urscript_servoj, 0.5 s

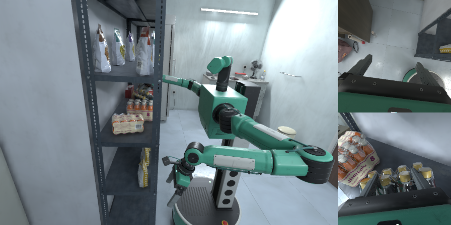R joints 36 85 -25 98 119 -54 -38, 604 -488 1090, 63 55 -55, 65 -76 0, 81. L joints 76 109 -82 129 -98 62 -158, 397 529 950, 39 0 -92, -1 -100 -1, 110. Torso joints 595. Base. Camera 464 1050 1518, -7 -92 -38, -100 5 6
servoj([0.6331, 1.4869, -0.4352, 1.7185, 2.0802, -0.9344, -0.6574]) # right
rq_move(68) # right
servoj([1.3276, 1.9111, -1.4274, 2.2449, -1.7136, 1.0750, -2.7640]) # left
rq_move(0) # left
set_torso([0.595])
set_base([0.000, 0.000, 0.0000])

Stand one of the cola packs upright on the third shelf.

servoj([0.8432, 1.8201, -0.9514, 1.7564, 2.7577, -0.7511, -1.2638]) # right
rq_move(102) # right
servoj([1.3254, 1.9102, -1.4319, 2.2433, -1.7172, 1.0698, -2.7637]) # left
set_torso([0.596])
set_base([0.000, 0.000, 0.0001])
